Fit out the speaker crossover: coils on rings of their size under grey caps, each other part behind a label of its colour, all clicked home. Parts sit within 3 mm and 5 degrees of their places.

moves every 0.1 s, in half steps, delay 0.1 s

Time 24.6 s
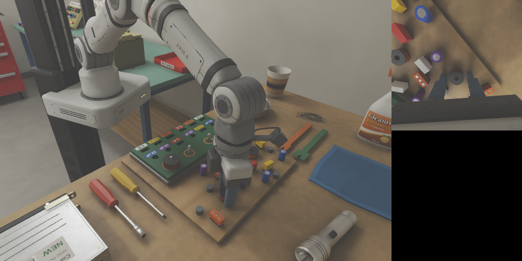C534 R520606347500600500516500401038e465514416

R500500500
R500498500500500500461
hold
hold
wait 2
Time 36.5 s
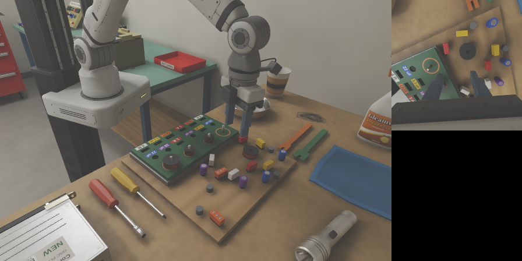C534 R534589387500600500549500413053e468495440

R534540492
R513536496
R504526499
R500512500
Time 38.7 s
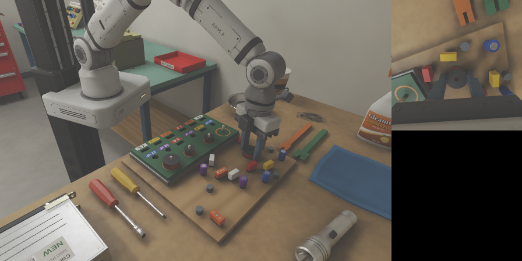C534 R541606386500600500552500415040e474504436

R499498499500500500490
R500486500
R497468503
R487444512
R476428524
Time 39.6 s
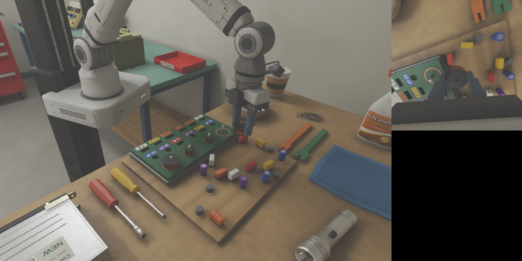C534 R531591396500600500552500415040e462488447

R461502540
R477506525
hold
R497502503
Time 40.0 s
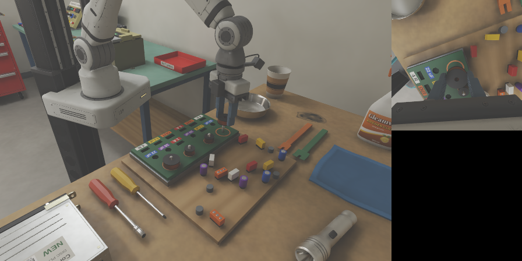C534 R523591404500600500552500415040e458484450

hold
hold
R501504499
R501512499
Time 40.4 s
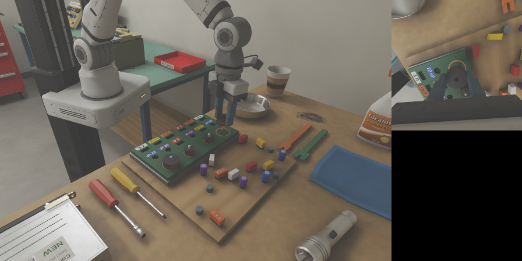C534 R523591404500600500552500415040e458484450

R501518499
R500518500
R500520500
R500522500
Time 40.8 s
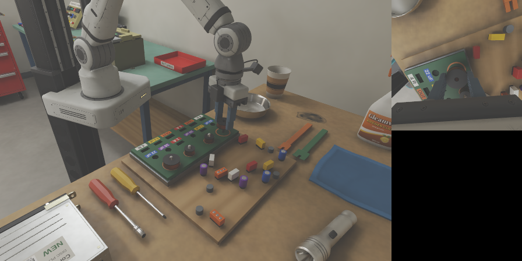C534 R523595404500600500552500415040e460485449

R500520500
R500514500
R500510500
R500506500
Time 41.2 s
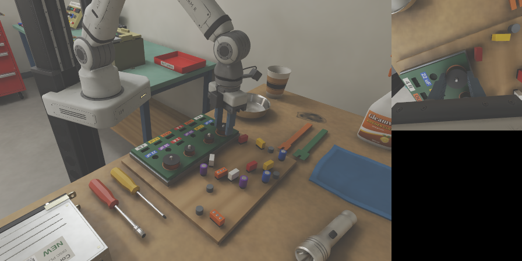C534 R523599404500600500552500415040e461487448

hold
R500502500
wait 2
R500500500
R500498500500500500511
hold
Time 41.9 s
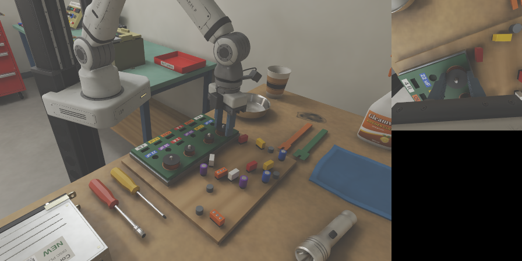C534 R523600404500600500552500415039e461487448

hold
hold
R500496500
R500484500
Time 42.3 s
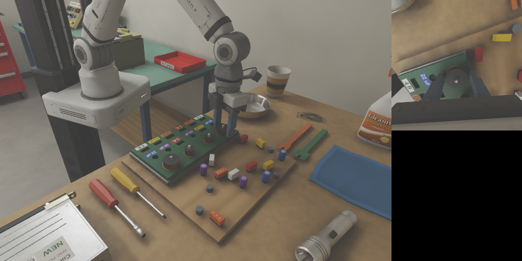C534 R524599404500600500552500415050e461486448

R500468500
R499450499500504500500
R497440494500508500500
R497450483500518500500
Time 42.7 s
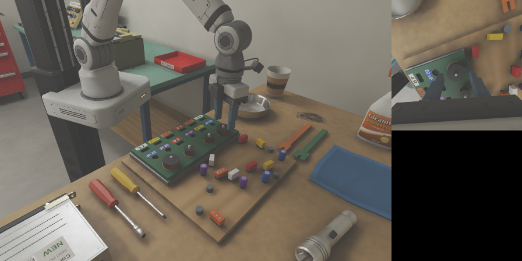C534 R523590403500600500550500413050e458483450

R496470473500528500490
R496484467500534500500
R495492466500536500500
R495496466500538500500
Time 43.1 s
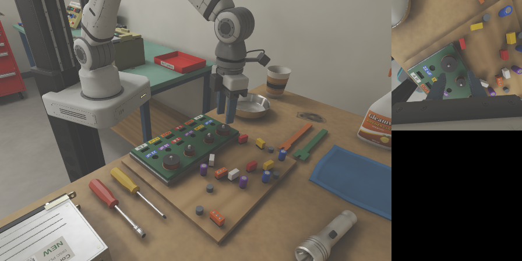C534 R523585397500600500528500404040e457484448

R495500466500538500500
R496500465500536500500
R498500466500536500500
R496500467500536500500
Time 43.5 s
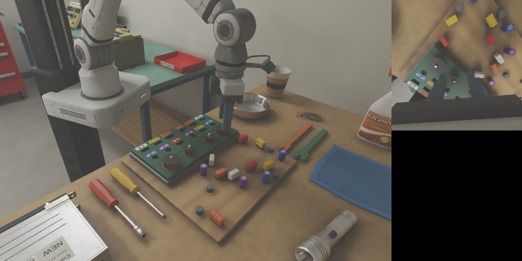C534 R522585389500600500500500400040e458486444

R495500466500536500500
R495500466499536499500
R496500467499536499500
R496500467500536500500
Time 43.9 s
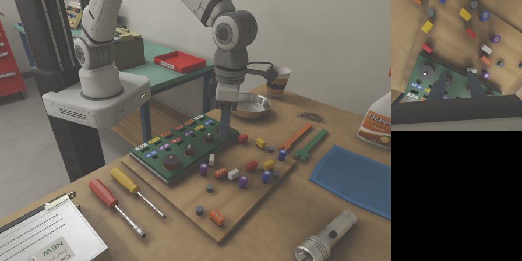C534 R521585383500600500477500403040e458488441

R495502466500536500500
R495504466500536500500
R495504466500536500500
R496508467500536500500
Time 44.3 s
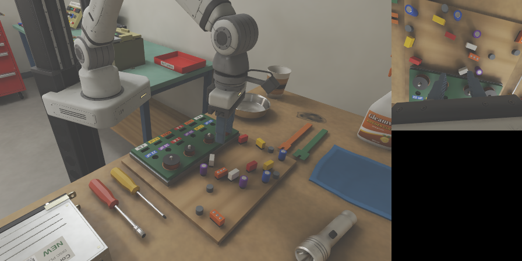C534 R520586375500600500448500414040e459491436

R498510466500536500500
R496514467500536500500
R496520467500534500500
R496530470500532500500
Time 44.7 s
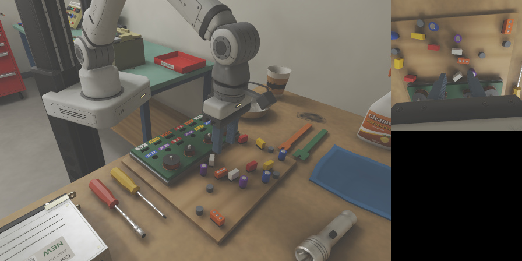C534 R519589368500600500427500431040e460495431

R496540473500528500500
R496538482499518499500
R499528493497508500500
R500514500
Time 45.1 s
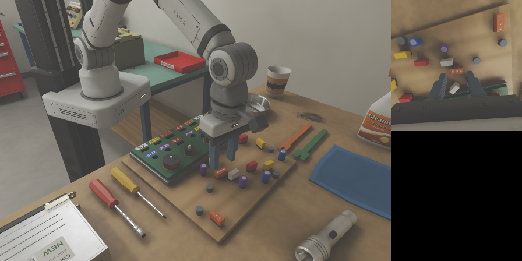C534 R518597364500600500418500443040e462499427

R500504500500500500500
hold
R500498500
R501502501
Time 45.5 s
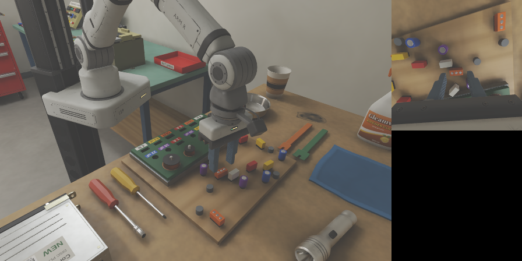C534 R518597364500600500418500443040e462500427

R501514501
R501526501500502500500
R500528500
R499524501
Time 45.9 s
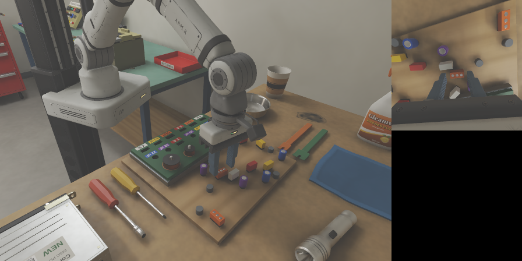C534 R519602364500600500418500443040e463501426

R499516501
hold
R500502500
R500500500500500500460
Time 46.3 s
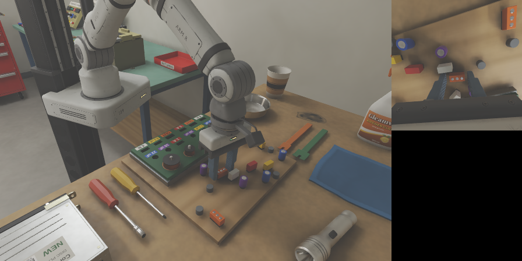C534 R519604364500600500418500443040e463502426

hold
hold
hold
hold
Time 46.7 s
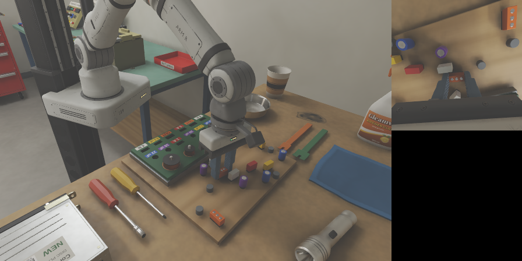C534 R519604364500600500418500443029e463502426

hold
R500496500
R500484500
R499468501
R488448511500498500500
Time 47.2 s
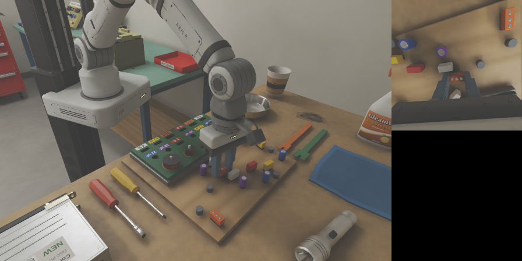C534 R519601364500600500418500443029e462501427

R477438522500496500500
R455446543500492500500
R437464561500488500500
R425480572501488501500
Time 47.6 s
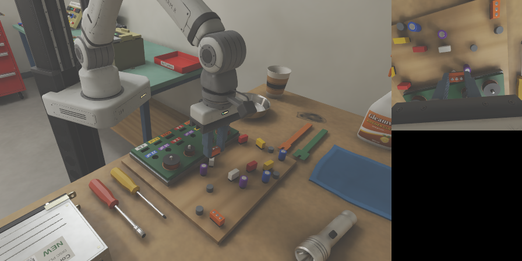C534 R510590373501600499421500439029e454489435

R424492576501488501500
R424502576501486501500
R425506572501486501500
R432514565500490500500
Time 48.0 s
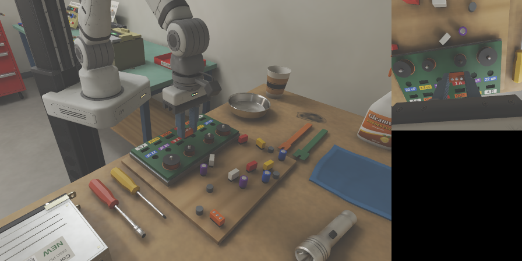C534 R494590389500600500428500431029e443478447

R444524554500492500500
R464528535501494501500
R483524517
R494514506
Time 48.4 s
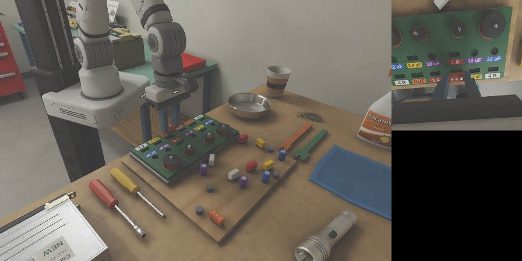C534 R485595397500600500430500428029e439475451

hold
hold
hold
R503506500
R504512501
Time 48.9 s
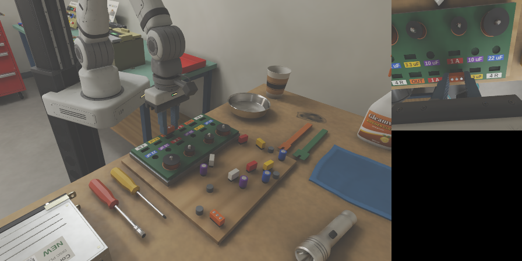C534 R485595397500600500430500428029e439476451

R503514500
R500512500
R500512500
R500514500
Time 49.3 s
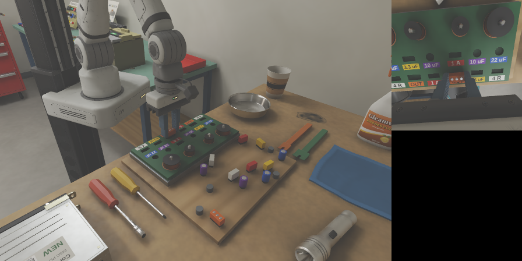C534 R486598397500600500430500428029e441476449

R501518499
R501518499
R501526499
R501532499
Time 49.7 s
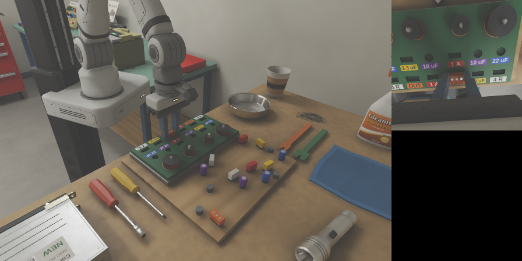C534 R485599397500600500430500428029e441477449

R503530500500500500500
hold
hold
R503518500
R503506500
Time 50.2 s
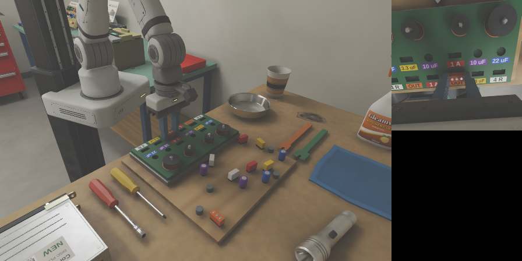C534 R485600397500600500430500428029e441477449

R501502499
R501500499500500500510
hold
hold
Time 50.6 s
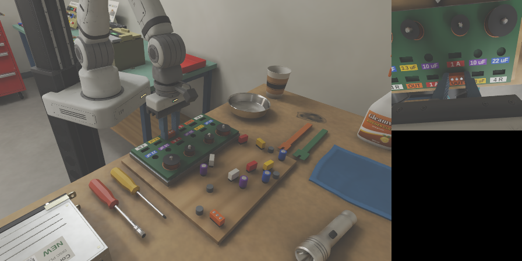C534 R486599397500600500430500428031e441477449

hold
R500496503
R501484501
R503470500
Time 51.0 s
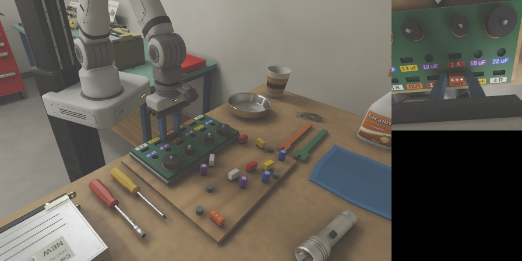C534 R486599397500600500430500428039e441476450

R520466500500504500500
R544470502500506500500
R575482503500510500500
R598494503500514500500
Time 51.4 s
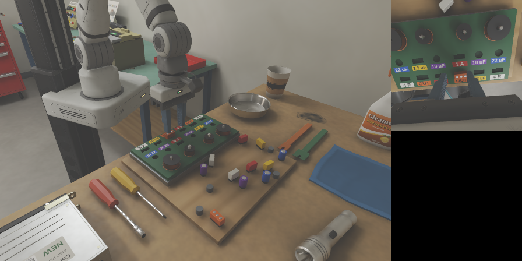C534 R492592397500600500428500430039e443477451

R609502503500516500500
R612502504500516500500
R610500505501514499500
R609500503500514497500
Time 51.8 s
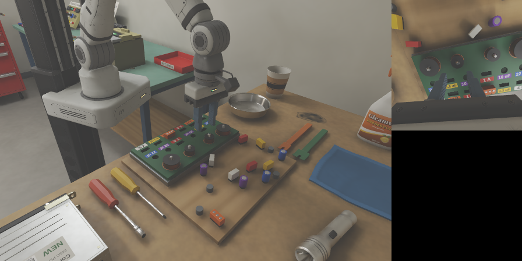C534 R516592398499600500420499439039e457484448

R600508503499514499500
R586516503500512500500
R555522502501508499500
R525522500
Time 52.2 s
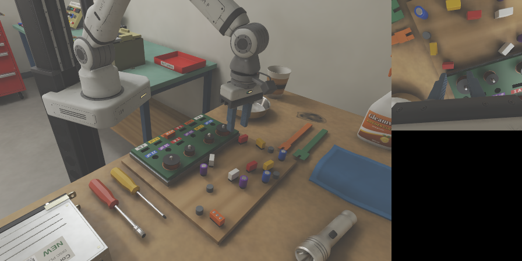C534 R536595399499600500415499447039e468493445

R507514502
R503504500499500499500
hold
hold
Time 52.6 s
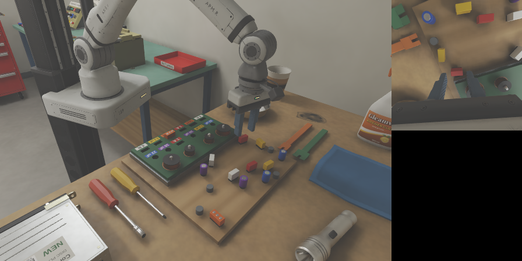C534 R538597399500600500415500448039e469494445

hold
hold
R499514501
R497528503
R499532501
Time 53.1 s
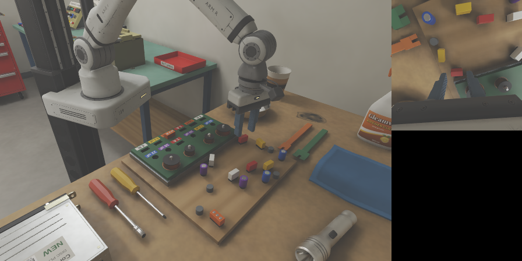C534 R538599399500600500415500448039e470495444

R500524500
R500514500
R500506500
hold
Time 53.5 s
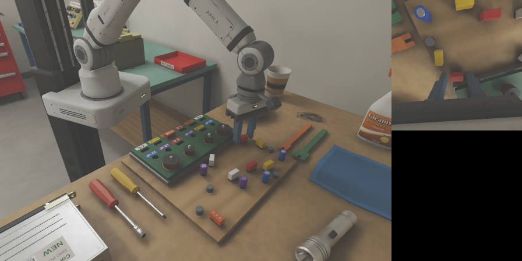C534 R538604399500600500415500448039e471496444

R499502501500500500461
hold
R500500500
hold
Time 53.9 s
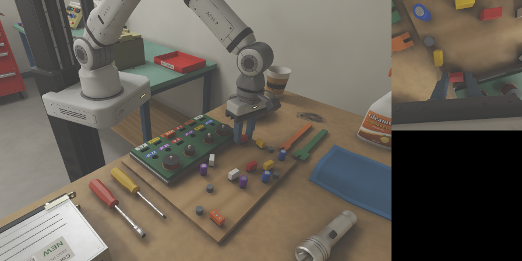C534 R537604399500600500415500448026e471496444

hold
hold
R500496500
R497484500
R493468498
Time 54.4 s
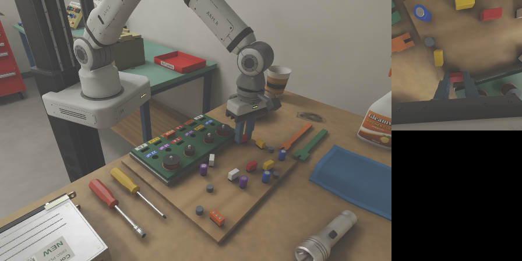C534 R537603399500600500415500448025e471495444

R479444495500496500500
R462428492500494500500
R435436487500490500500
R414454483501486501500
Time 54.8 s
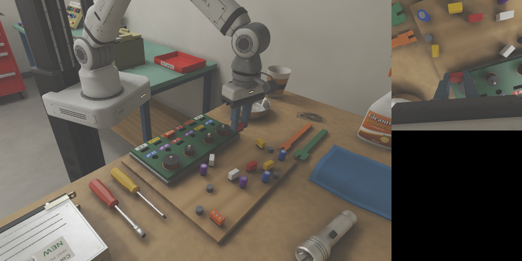C534 R529590398500600500417500444025e462488447

R404474478501484501500
R399490478500484500500
R397504480499484501500
R400512480499484501500
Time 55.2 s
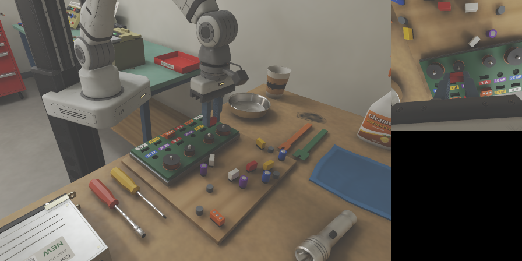C534 R508587393501600500425500434025e449480448

R415526481501486501500
R434536486501488501500
R461534491
R483526497
